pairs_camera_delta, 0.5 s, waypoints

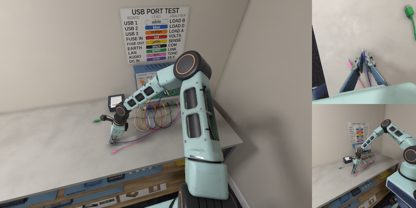R -258 219 776, -40 72 56, -16 -66 73, 9. Base. Camera 1555, 0 -74 -67

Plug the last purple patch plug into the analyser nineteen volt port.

position x=+18 y=-49 z=-23 rotation rx=+0.0 ry=+2.7 rz=+2.4 grip=-9
